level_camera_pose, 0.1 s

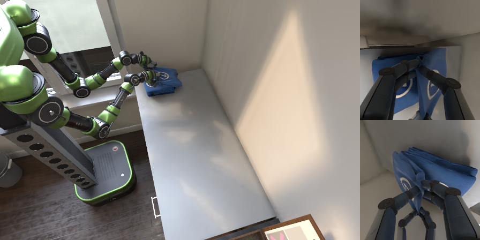R -151 994 991, 34 80 49, -74 55 -39, 0, tips 0 -7 142, 12 9 145, -12 9 145. L -187 993 1111, 42 85 32, 88 -47 10, 0, tips 0 6 142, 12 -10 145, -12 -10 145. Base. Camera 1925, 0 83 56, 100 -1 0
R462748498534580549426555461000t500500500i500500500m500500500 L453748528542585532588453510000t500500500i500500500m500500500 B500500500

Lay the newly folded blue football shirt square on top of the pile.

R458751497538578550428559462000t500513493i500488495m500488494 L449751527545583533586449509000t500486493i500514494m500513494
